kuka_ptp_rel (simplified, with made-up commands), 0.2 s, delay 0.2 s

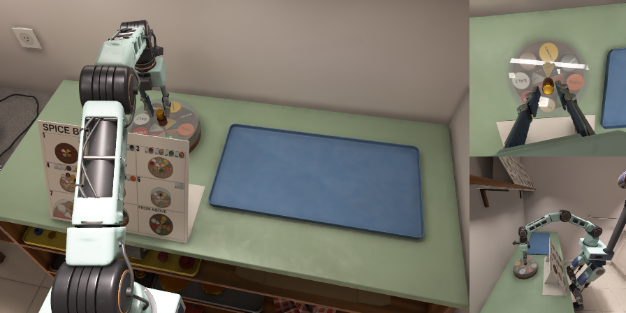R joints -11 61 7 54 -8 65 -173, 675 161 126, 1 -1 -100, 18 -98 1, 40. Torso joints 397. Base. Camera -153 -319 1043, 59 18 -79, 22 -97 -6

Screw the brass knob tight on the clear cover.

PTP_REL {A1 0.00, A2 0.02, A3 0.00, A4 0.06, A5 -0.02, A6 -0.14, A7 -0.01}
GRIP(0.0)
